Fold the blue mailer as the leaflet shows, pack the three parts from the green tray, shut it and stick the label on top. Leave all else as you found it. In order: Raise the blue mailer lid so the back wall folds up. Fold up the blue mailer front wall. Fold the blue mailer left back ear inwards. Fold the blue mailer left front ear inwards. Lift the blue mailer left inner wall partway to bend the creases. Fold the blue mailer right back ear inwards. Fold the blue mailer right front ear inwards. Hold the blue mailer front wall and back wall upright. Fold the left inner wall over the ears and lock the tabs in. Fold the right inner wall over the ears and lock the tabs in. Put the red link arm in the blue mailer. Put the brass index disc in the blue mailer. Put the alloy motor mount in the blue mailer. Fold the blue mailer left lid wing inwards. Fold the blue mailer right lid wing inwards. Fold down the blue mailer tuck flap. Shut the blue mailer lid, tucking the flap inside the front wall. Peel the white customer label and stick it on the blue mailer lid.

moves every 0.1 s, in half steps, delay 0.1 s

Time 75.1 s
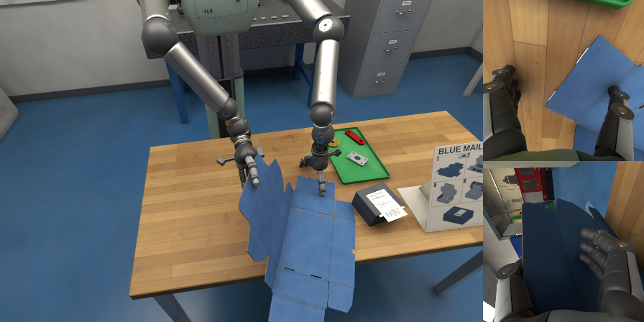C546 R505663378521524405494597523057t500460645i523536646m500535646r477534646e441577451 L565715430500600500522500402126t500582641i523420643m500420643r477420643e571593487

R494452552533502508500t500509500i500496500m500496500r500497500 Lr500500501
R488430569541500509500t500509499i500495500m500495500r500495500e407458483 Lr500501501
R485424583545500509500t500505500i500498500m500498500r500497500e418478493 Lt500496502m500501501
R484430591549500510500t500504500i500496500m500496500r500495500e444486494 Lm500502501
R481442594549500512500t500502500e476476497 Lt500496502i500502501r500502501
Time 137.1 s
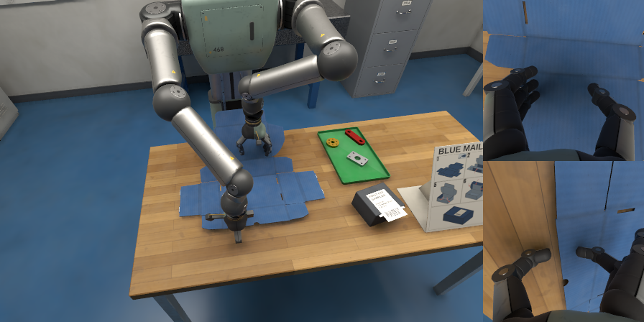C546 R488715376497597524488475596035t500473629i523603629m500526631r477601631e450603408 L506694453500600500401500488080t500549645i523452646m500452647r477452647e561585422

R499498506 L499510512
R499500510 L499510510
R496500516
R496500522498500500500 L498502504
R495500524
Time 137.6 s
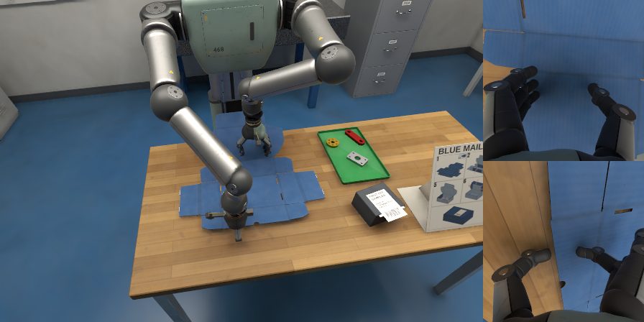C546 R488715379497597524488476596035t500473629i523603629m500526631r477601631e449603407 L506697454500600500401500488080t500549645i523452646m500452647r477452647e560588422

R495500526496500500500
R497500526
R498498522498500498500
R498498516
R499498506498500500500
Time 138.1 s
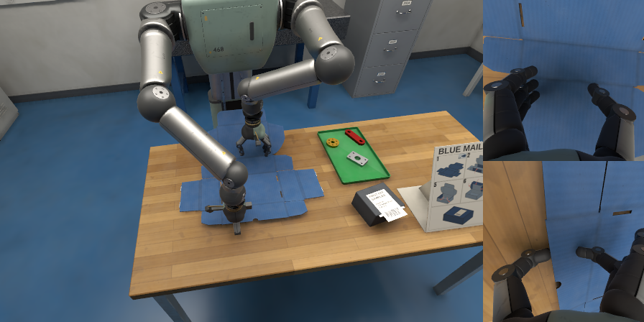C546 R487715384497598522488478597035t500473629i523603629m500526631r477601631e441602406 L506697455500600500401500488080t500549645i523452646m500452647r477452647e560588422

hold
L502498502
R500498502502500500500 L502498504
R498496500508500501500 L499500512
R498494498514500504500 L496500522
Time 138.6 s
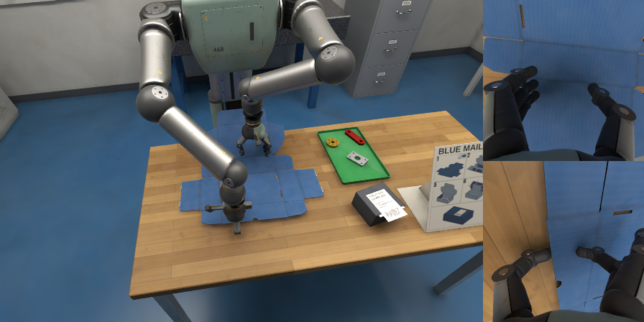C546 R487715384497597522488477597035t500473629i523603629m500526631r477601631e440602406 L506697455500600500401500488080t500549645i523452646m500452647r477452647e560588422

R500492496518500504500 L497500526
R502490498518500502500 L497502524
R501492508 L498502516
R498496520
R493498523500500500500
